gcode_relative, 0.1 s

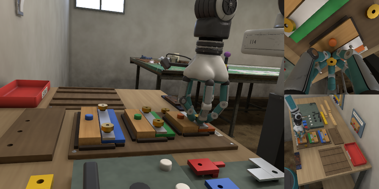R 410 103 38, 0 0 -100, -100 -3 0, 20, tips 0 -17 146, 16 -5 145, 10 15 146, -11 15 146, -17 -6 146. Base. Camera 672 543 195, -24 -94 -23, -97 23 8

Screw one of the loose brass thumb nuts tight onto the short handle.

G91 G1 X-0.4 Y0.4 Z-0.8 A-0.1 B0.0 C-11.0 S4.6
